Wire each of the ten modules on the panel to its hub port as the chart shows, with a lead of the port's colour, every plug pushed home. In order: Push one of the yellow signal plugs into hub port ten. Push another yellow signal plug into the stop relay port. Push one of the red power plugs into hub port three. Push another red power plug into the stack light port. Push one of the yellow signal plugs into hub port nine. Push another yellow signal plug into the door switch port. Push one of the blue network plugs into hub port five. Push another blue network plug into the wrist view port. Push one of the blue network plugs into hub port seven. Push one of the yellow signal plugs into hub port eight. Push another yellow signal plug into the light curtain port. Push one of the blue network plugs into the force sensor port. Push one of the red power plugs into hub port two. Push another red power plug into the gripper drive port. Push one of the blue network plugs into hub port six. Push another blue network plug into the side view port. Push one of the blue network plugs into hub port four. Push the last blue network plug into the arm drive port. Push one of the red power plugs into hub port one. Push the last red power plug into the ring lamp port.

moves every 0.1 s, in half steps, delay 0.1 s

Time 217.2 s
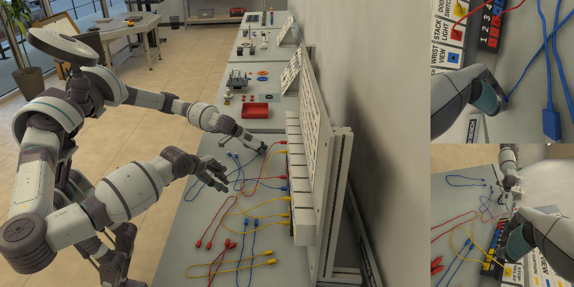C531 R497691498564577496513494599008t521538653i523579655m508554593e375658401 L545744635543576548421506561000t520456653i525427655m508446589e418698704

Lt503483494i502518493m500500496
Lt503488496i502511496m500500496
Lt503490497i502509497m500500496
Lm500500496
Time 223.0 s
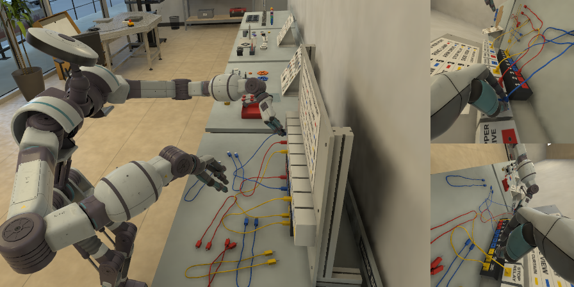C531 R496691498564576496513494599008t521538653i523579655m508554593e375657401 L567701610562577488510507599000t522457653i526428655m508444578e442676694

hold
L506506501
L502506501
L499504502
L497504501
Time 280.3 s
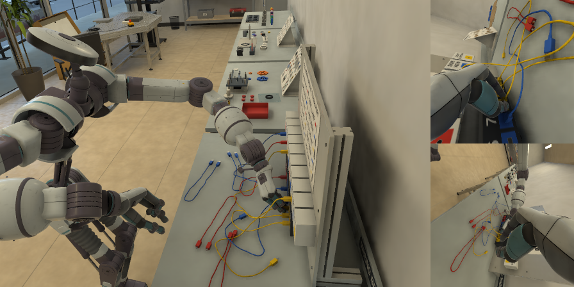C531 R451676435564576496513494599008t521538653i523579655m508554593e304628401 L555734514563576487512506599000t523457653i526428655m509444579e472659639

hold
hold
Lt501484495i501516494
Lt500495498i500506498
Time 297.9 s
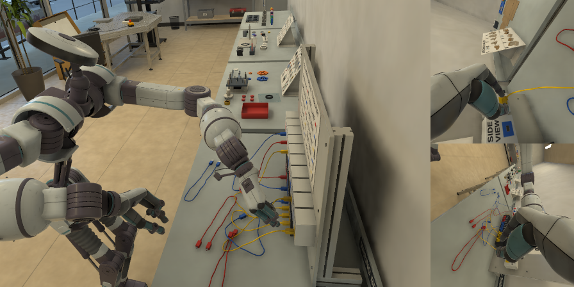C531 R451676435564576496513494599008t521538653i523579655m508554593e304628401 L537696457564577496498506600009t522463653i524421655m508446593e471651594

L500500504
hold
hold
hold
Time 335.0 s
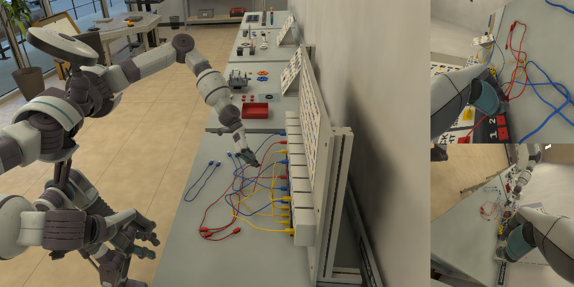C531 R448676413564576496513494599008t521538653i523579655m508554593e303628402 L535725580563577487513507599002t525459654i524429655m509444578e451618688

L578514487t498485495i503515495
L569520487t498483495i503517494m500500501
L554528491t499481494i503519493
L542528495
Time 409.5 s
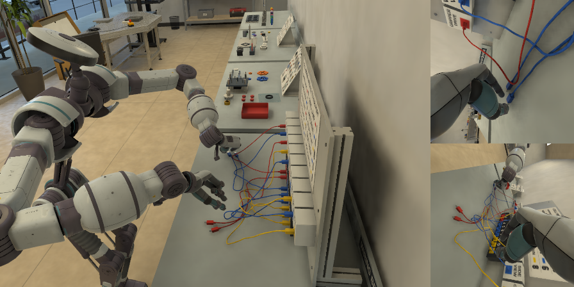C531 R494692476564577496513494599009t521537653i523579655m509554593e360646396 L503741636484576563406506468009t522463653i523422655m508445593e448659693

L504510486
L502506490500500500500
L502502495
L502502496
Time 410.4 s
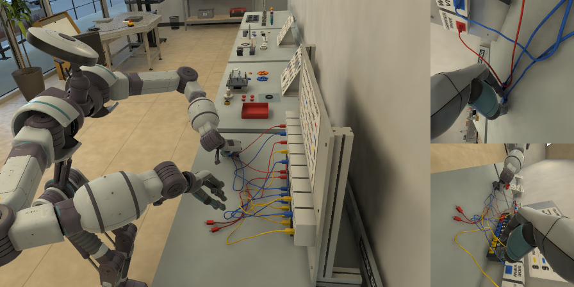C531 R494692476564577496513494599009t521537653i523579655m509554593e360646396 L504744633484577562405506468008t520462653i523422655m508445593e450661690

Li500504500
Lt501496500i501504500
Lt501496500i501505500
Lt501499500i500501500
Lt501492498i501509497m500501497
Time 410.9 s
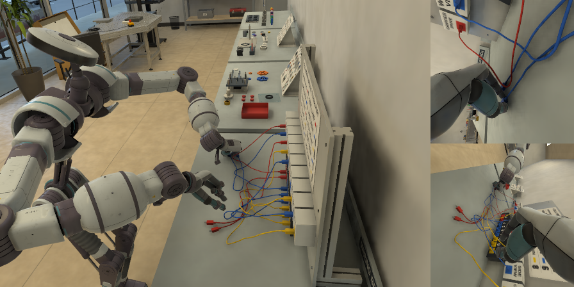C531 R494692476564577496513494599009t521537653i523579655m509554593e360646396 L504744633484577562405506468003t521459653i524426655m508445593e450661690

Lt503483494i503517493m500501496
Lt502486495i502514495m500501496
Lt502492497i501508497m500500496
L500500500m500500496
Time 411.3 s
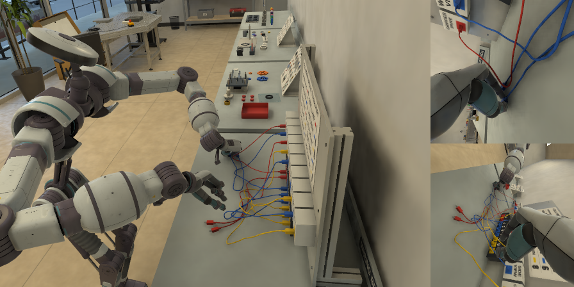C531 R494692476564577496513494599009t521537653i523579655m509554593e360646396 L504744633484577562405506468000t521457653i524428654m508446590e450661690

Lm500500496
Lm500500496
hold
Lm501500496
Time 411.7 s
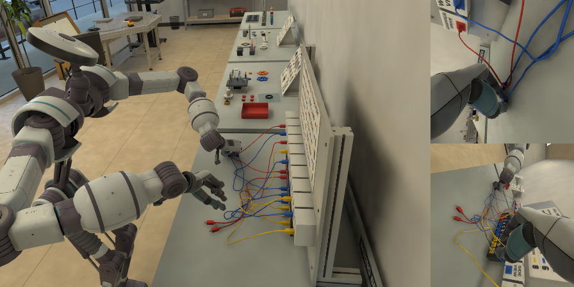C531 R494692476564577496513494599009t521537653i523579655m509554593e360646396 L504744633484577562405506468001t521458652i524428654m508446584e450661690

hold
L498496499m500499497
L496490498
L487482494500502500500
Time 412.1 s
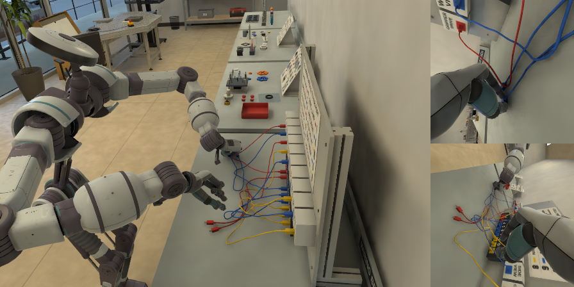C531 R494692476564577496513494599009t521537653i523579655m509554593e360646396 L504744633484577562405506468001t521458652i524428654m509445580e450661690

L473474486500506500500
L459470473500512500500
L446470463502516501500e503488499
L441472452502522501500t501490497i501509497m500499499e509484495
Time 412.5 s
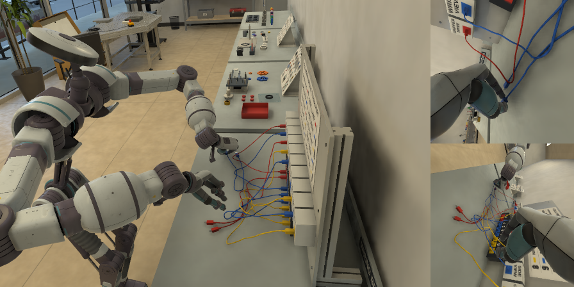C531 R494692476564577496513494599009t521537653i523579655m509554593e360646396 L499739629488577563404507473001t521458652i524428654m509445580e449660691

L444474444500530500500t502487497i502511497
L453476438499538502500t502485496i502514496
L465474432501544503500t503484495i503516494
L473474429501548503500t502482494i503519493e514478482
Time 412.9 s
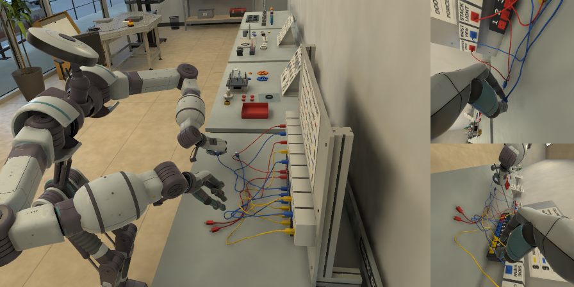C531 R494692476564577496513494599009t521537653i523579655m509554593e360646396 L489734619500577564401507491001t521457652i524427655m509444579e450657690

L479474425499552502500t503480493i504520492e512470488
L482472426499556502500e506468496
L484472427498556499500e504470502
L489472432497556501500e497470507
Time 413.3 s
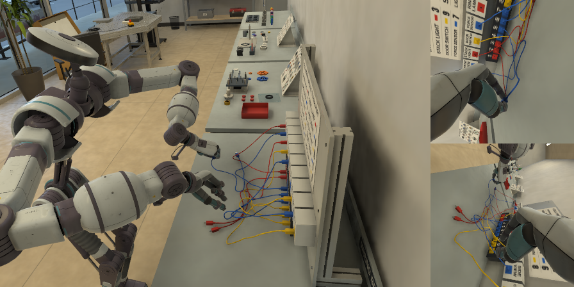C531 R494692476564577496513494599009t521537653i523579655m509554593e360646396 L484728603523576561404506528001t520457652i525428655m509444579e453651687

L497470433497556501500e492466514
L507466440497556501500e484458526
L520464445497556501500e476456535
L533458451499556502500e470454543
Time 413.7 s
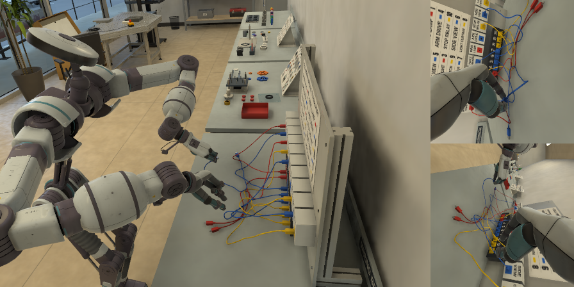C531 R494692476564577496513494599009t521537653i523579655m509554593e360646396 L484721586548576545427506568000t520457652i526428655m509444579e453644689

R500500500 L542454455498558504500e464448545
L547454458497558503500e464450541
L551452459495556502500t505481493e468448532
L555456461497554503500e478444519
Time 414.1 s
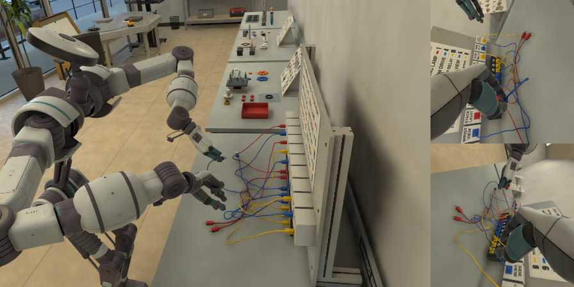C531 R494692476564577496513494599009t521537653i523579655m509554593e360646396 L492711575561576522461505592000t520457652i526428655m509444579e447633696

L558458463497552501500e489436500
L568468465497544501500
L582478469497536501500
L592496475497524503500
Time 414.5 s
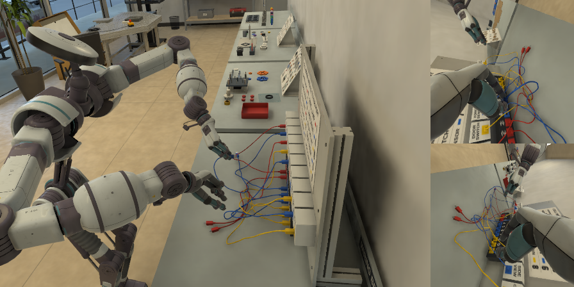C531 R494692476564576496513494599009t521537653i523579655m509554593e360645396 L504703566565576499497505600000t520457652i526428655m509444579e445620696

L601504479497516501500
L597518484500510500500t506481494
L587532486500506500500
L574548487
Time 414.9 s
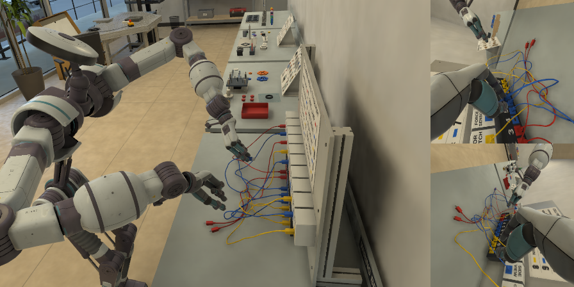C531 R494692476564577496513494599009t521537653i523579655m509554593e360645396 L522703561564576489510506599000t520457652i526428655m509444579e452608682

L564558489
L560566494500500500500
L557568495
L552566492
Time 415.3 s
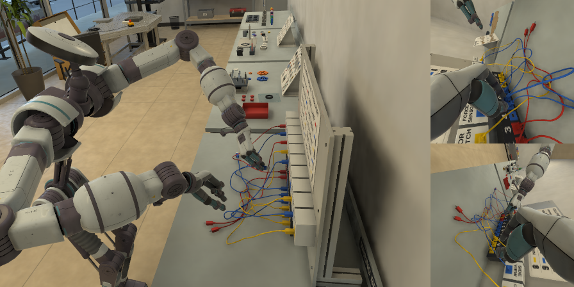C531 R494692476564577496513494599009t521537653i523579655m509554593e360645396 L539715558563577488512506599001t521457652i526428654m509444579e460612670

L547564493
L541556496
L534548498t502480493i501520492
L523534497
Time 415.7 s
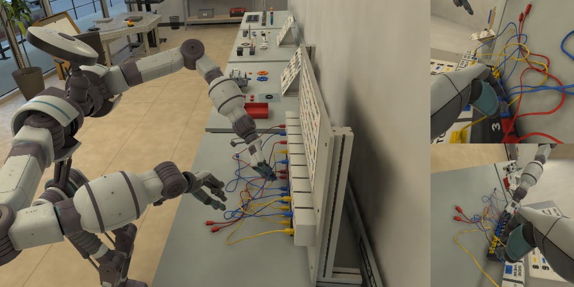C531 R494692475564577496513494599009t521537653i523579655m509554593e360645396 L549729557563577488513506599001t521457652i526428654m509444579e465620661

L514520498t502483495i502516494
L507510499t503490498i502510497m500500499
Lt503492498i502508497
Lt503491498
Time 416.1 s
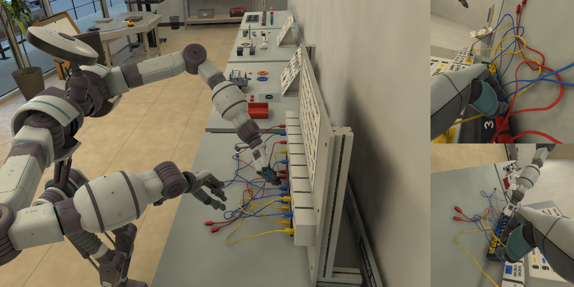C531 R494692476564577496513494599009t521537653i523579655m509554593e360645396 L553734557563577488513506599001t520458653i524428654m509444578e467624658

Li501509497
hold
hold
hold
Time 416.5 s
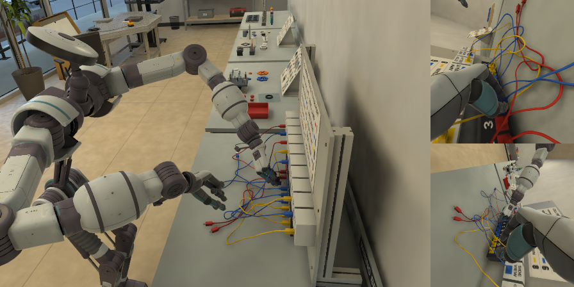C531 R494692476564577496513494599009t521537653i523579655m509554593e360645396 L553734557563577488512506599002t520458653i525428654m509444578e467625658

L505496498490494507500
L512492497485486513500
L513494499489490510500t502489497i501511497m500500501
L510496498t502490497i501509497
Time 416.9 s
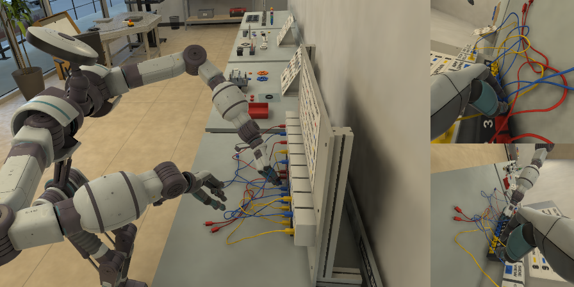C531 R494692476564577496513494599009t521537653i523579655m509554593e360645396 L554733556560579487507512599002t520458653i525428654m509444578e467626659

L505500498
L505500498
L505502498
L507500499
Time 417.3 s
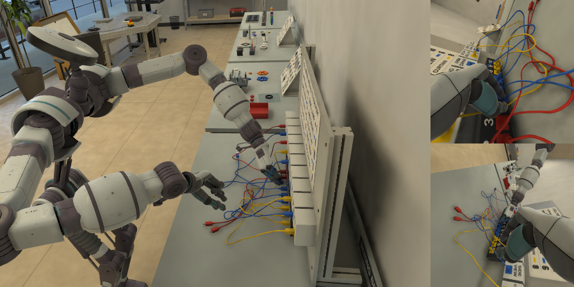C531 R494692476564577496513494599009t521537653i523579655m509554593e360645396 L556733556559580486506514599001t520458653i524428654m509444579e467625657

hold
L504500500
hold
hold
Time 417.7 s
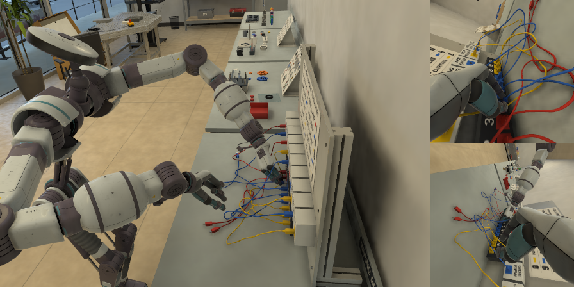C531 R494692476564577496513494599009t521537653i523579655m509554593e360645396 L557733556559580486506514599001t520458653i524428654m509444579e468625656

Lt502488497i502512497
Lt502491498i501510498
Lt503488497i502512497
Lt503485496i503515495
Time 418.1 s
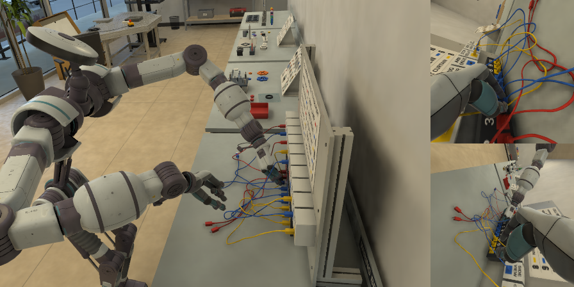C531 R494692476564577496513494599009t521537653i523579655m509554593e360645396 L557733556559579486506514599001t520458653i524428655m509444579e468625656

Lt503481494i503518493
L507502499t503479493i503520492
L512502497t503477492i503522491
L517502497t504477492
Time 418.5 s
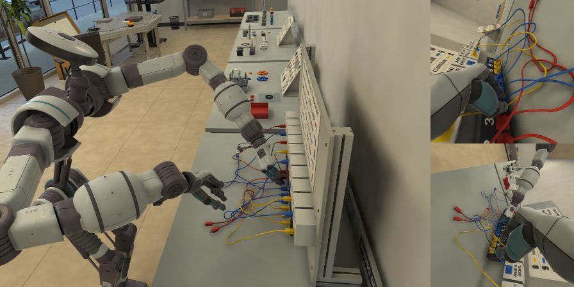C531 R494692476564577496513494599009t521537653i523579655m509554593e360645396 L557733556559579486506514599001t520458653i525429655m509444579e468625656

L519504497
L521506498
L522506499
L519506497500498500500
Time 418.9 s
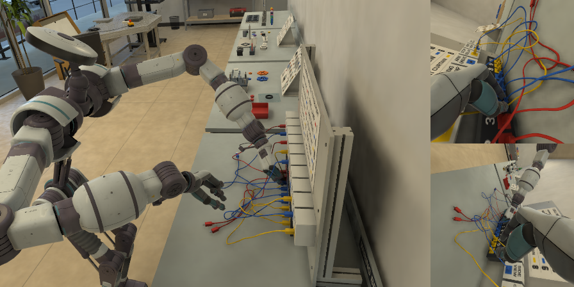C531 R494692476564577496513494599009t521537653i523579655m509554593e360645396 L559733555559580485506514599001t521458653i524429655m509444579e469624653

L513504499
L508504501
L502504501
L499502502
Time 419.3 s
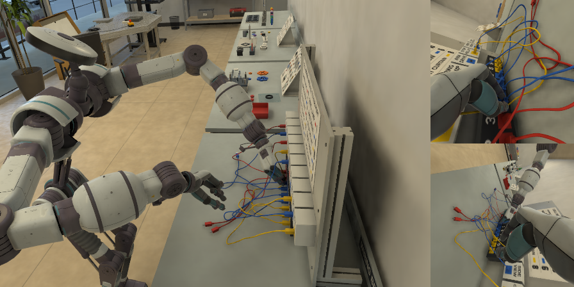C531 R494692476564577496513494599009t521537653i523579655m509554593e360645396 L559733555559580486505514599001t521458653i524429655m509444579e469624652

L499502502
hold
hold
Lt503480493i503519493m500501501
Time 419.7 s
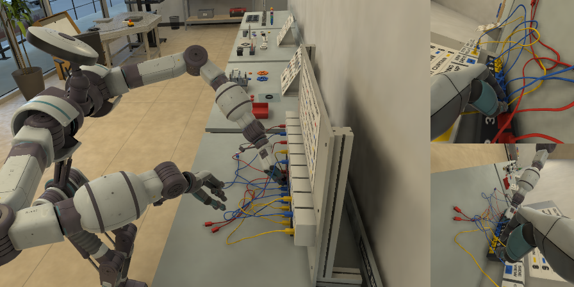C531 R494692476564577496513494599009t521537653i523579655m509554593e360645396 L559733555559579486505514599001t520457653i524429655m509444579e469625654

Lt502490497i501509497m500501506
Lt502501500i500497500m500501510
Lt501505500i499493500m500501511
Lt501506500i499493500
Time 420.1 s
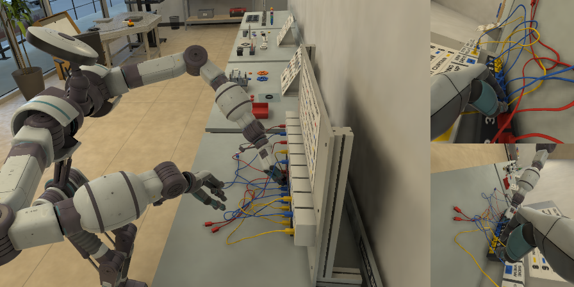C531 R494692476564577496513494599009t521537653i523579655m509554593e360645396 L559733555559579486505514599001t520458653i524427655m509445585e469625654

Lt501505500i499495500m500500504
Lt501503500i500498500
Li500501500
L497498501t501502501i500501500
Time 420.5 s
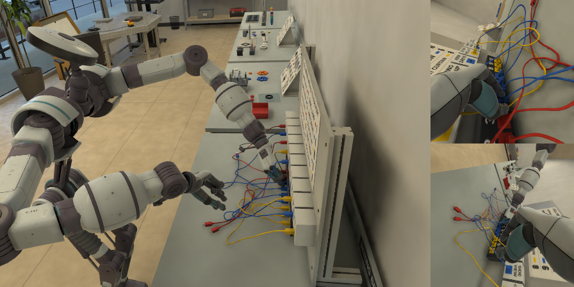C531 R494692476564577496513494599009t521537653i523579655m509554593e360645396 L559733555559579486505514599009t521463653i523420655m509446592e469625654

L495492502
L489482504
L483470503
L473456506t499499500
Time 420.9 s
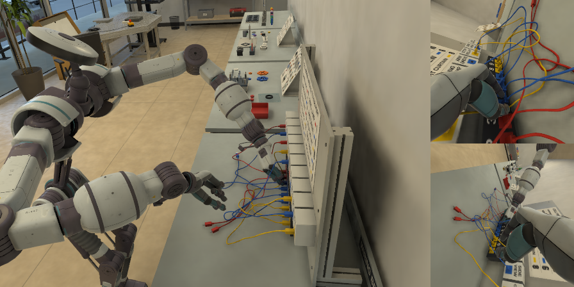C531 R494692476564577496513494599009t521537653i523579655m509554593e360645396 L558731556559579486505514599011t522465654i523421655m509446593e468623655

L462444507t499498500
L456434506
L451430507
L448430508
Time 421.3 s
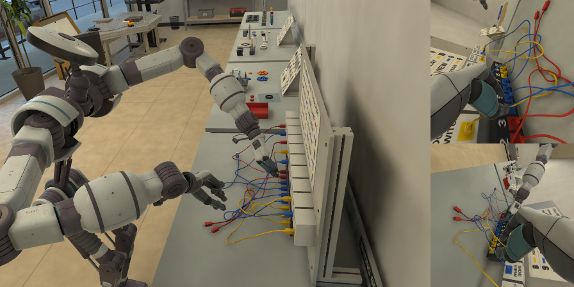C531 R494692476564577496513494599009t521537653i523579655m509554593e360645396 L551720557559579486505514599009t521463654i523421655m509446593e464616663

L447430507
L449438512502496501500
L452448518502490501500
L458466531502478501500
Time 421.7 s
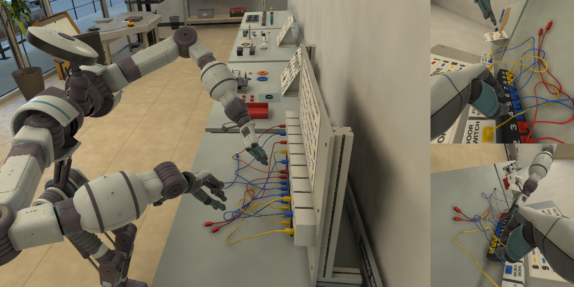C531 R494692476564577497513494599009t521537653i523579655m509554593e360645396 L539705559560579487504513599009t521463654i523421655m509446593e457606672

L463484545500466500500
L469502559503456499500
L477512566503448499500
L480520565503446497500e485560535
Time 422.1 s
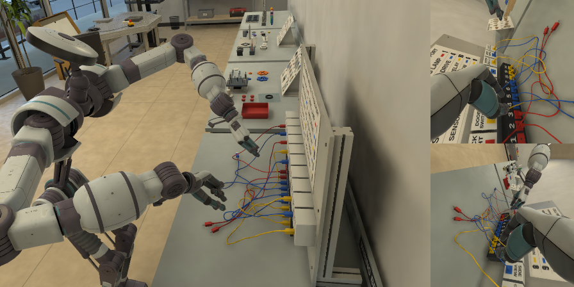C531 R494692476564577496513494599009t521537653i523579655m509554593e360645396 L531701569561579502481512597009t521463654i523421655m509446593e450620689

L478526565503444497500e492544518
L478528565503444497500e499534506
L481528568503444497500e503526497
L480538570504444500500e510526491
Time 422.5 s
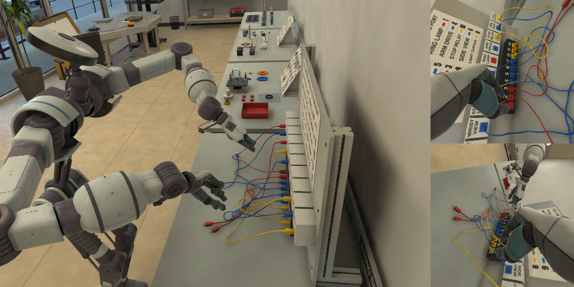C531 R494692475564576496513494599009t521537653i523579655m509554593e360645396 L526705584555579527444511582009t521463654i523421655m509446593e447630695

L482534569504442500500e515522481
L481542568506442501500e519526478
L485534568506444501500e517520477
L482542571507444503500e519522478
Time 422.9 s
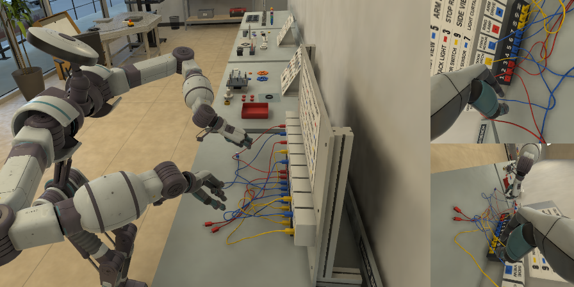C531 R494692476564576496513494599009t521537653i523579655m509554593e360645396 L521713600539578548415510552009t521463654i523421655m509446593e449636694

L483540571505444502500e516526479
L486540570505444502500e515526481
L488540571505446502500e512524483
L488542562505452502500e510524487
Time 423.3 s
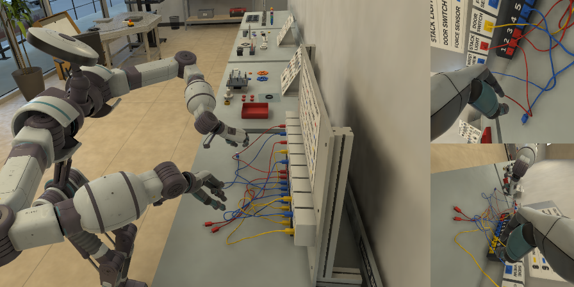C531 R494692476564577496513494599009t521537653i523579655m509554593e360646396 L517721616515578561401508514009t521463654i523421655m509446593e451641691

L489538550504462502500
L494532532504474502500
L499522517504486502500
L499514506502494501500
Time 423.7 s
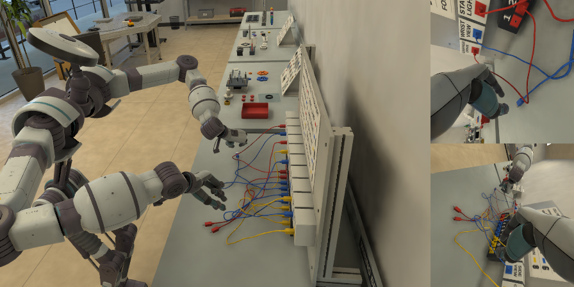C531 R494692476564577496513494599009t521537653i523579655m509554593e360646396 L513729628496577564401507486009t521463654i523421655m509446593e452646690

hold
hold
hold
hold
hold
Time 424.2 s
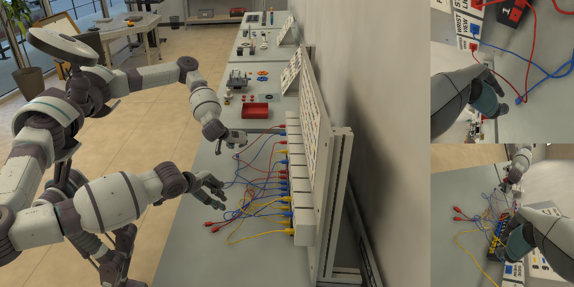C531 R494692476564577496513494599009t521537653i523579655m509554593e360646396 L513730629494576564402507483009t521463654i523421655m509446593e452647689

L500506500499502502500
L501516503499504502500
L500528504500508500500
L500538504500512500500
L501540503500512500500e496510505
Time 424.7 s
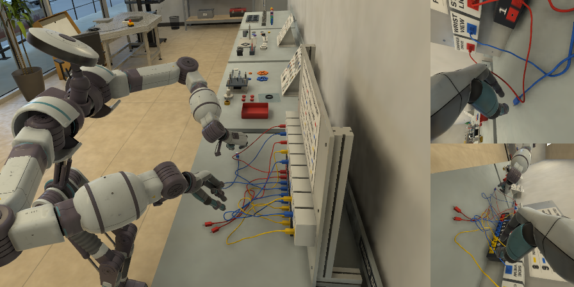C531 R494692476564577496513494599009t521537653i523579655m509554593e360646396 L513733629496576564401506486009t521463654i523421655m509446593e452648690

L501538503498508499500e497510501
L500532500498504499500
L497526501
L500516500
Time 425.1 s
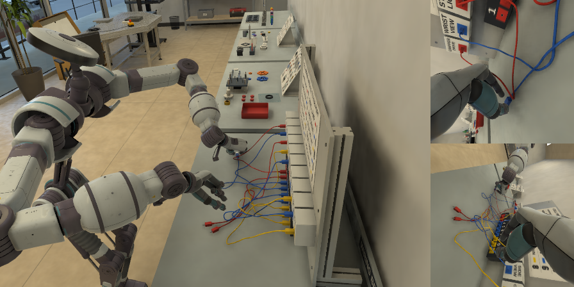C531 R494692476564577496513494599009t521537653i523579655m509554593e360646396 L514742630499576564400506492009t521463654i523421655m509446593e451651690

L500510500
hold
hold
hold
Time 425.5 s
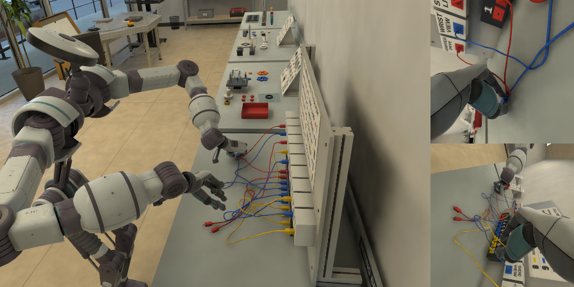C531 R494692476564577496513494599009t521537653i523579655m509554593e360646396 L514744629500577564400506493009t521463653i523421655m509446593e451652690

Lt501496500i501503500
Lt501494500i501505500
Lt501494500
Lt501494500i500505500
Lt501496499i500504499
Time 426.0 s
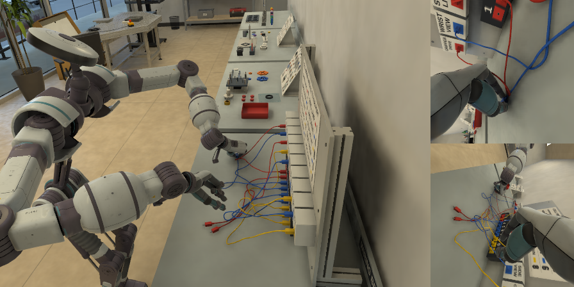C531 R494692476564577496513494599009t521537653i523579655m509554593e360646396 L514744629500577564400506493002t521458654i524425655m509446593e451652690

Lt502486496i502513496m500500497
Lt502481494i503518494m500501496
Lt502488497i502511497m500500496
Lm500500496
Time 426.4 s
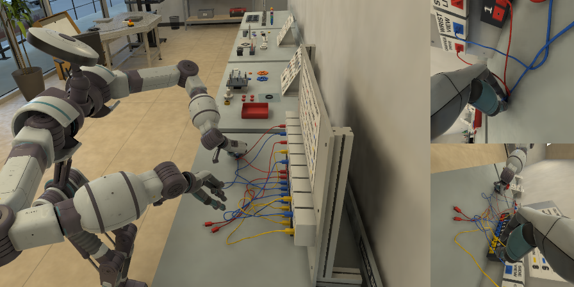C531 R494692476564577496513494599009t521537653i523579655m509554593e360646396 L514744629500577564400506493000t520456653i524427655m509446589e451652690

Lm500500496
Lm500500496
hold
Lm500500496
L498500499
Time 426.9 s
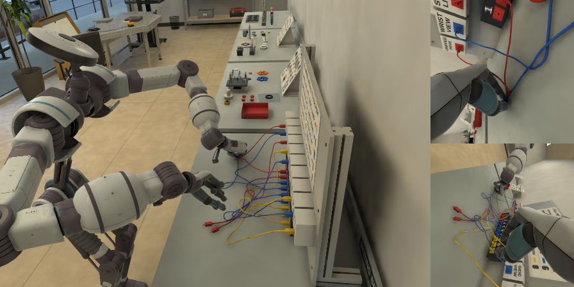C531 R494692476564577496513494599009t521537653i523579655m509554593e360646396 L514744629500577564400506492000t521456654i524426655m509446584e451652690

L493498501m500500496
L482492501500502500500
L470484500m500499498
L455480493500504500500e492488512
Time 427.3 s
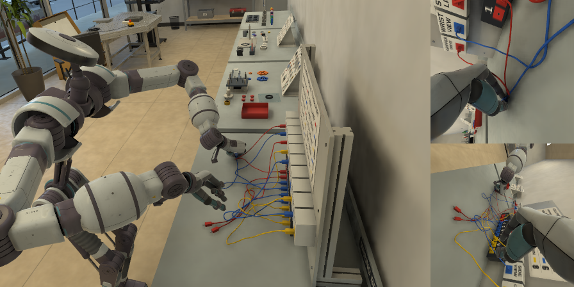C531 R494692476564577496513494599009t521537653i523579655m509554593e360646396 L512743629500577564400506493000t521456654i524426655m509446580e451652691

L440478487500506500500e493488510
L433474472500510500500t502487496i502513496m500499500e495490506
L429472462502516501500t502485495i502515495e499494502
L435468449502524501500t502483494i502517494e505490494
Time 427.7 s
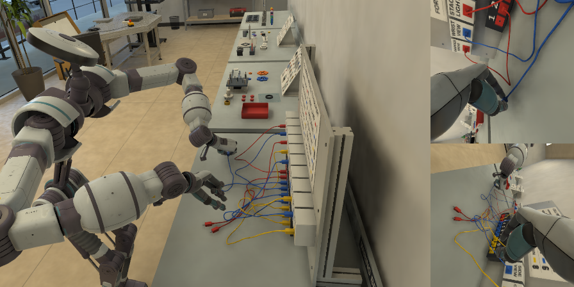C531 R494692476564577496513494599009t521537653i523579655m509554593e360646396 L502739627503577564400506497000t521456654i524426655m509445579e449650693

L444466438501530503500t503481493i503519493e510486487
L457456424500538500500t503479493i504522492e514478482
L461456415499544502500t503477492i504523491e516476479
L466454415499546502500e516472474
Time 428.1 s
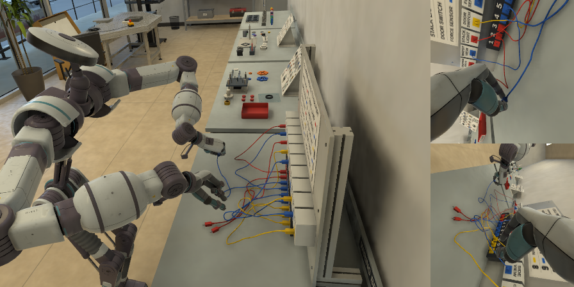C531 R494692476564577496513494599009t521537653i523579655m509554593e360646396 L489730613518576562402507521000t520455653i525427655m509444579e451647691

L473450413500546500500e516466479
L481452415500546500500t504477492e515466476
L494452414499544502500e513464480
L505454415499542502500e513460482
